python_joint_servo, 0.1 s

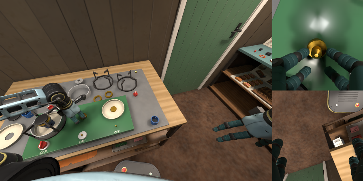R joints 94 107 -84 144 -83 97 127, 274 -348 220, -1 0 -100, 0 100 0, 112, tips 19 -66 131, 19 66 131, -19 66 131, -19 -66 131. L joints 40 92 -63 126 -104 71 -88, 337 360 72, 1 0 -100, -58 -82 -1, 27, tips 19 22 132, 19 -21 131, -19 -20 131, -19 20 131. Torso joints 736. Base. Camera 128 9 611, 63 7 -77, 11 -99 0
right.servo_j([1.635, 1.873, -1.471, 2.509, -1.448, 1.685, 2.214])
right.gripper.move(0.112)
right.move_thumb(0.019, -0.066, 0.131)
right.move_index(0.019, 0.066, 0.131)
right.move_middle(-0.019, 0.066, 0.131)
right.move_ring(-0.019, -0.066, 0.131)
left.servo_j([0.703, 1.598, -1.104, 2.206, -1.808, 1.235, -1.532])
left.gripper.move(0.027)
left.move_thumb(0.019, 0.022, 0.132)
left.move_index(0.019, -0.021, 0.131)
left.move_middle(-0.019, -0.020, 0.131)
left.move_ring(-0.019, 0.020, 0.131)
torso.move(0.736)
base.move(0.000, 0.000, 0.000)

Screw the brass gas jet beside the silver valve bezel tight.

left.servo_j([0.690, 1.591, -1.097, 2.233, -1.820, 1.237, -0.897])
left.gripper.move(0.026)
left.move_thumb(0.019, 0.021, 0.132)
left.move_index(0.019, -0.022, 0.131)
left.move_ring(-0.019, 0.021, 0.131)
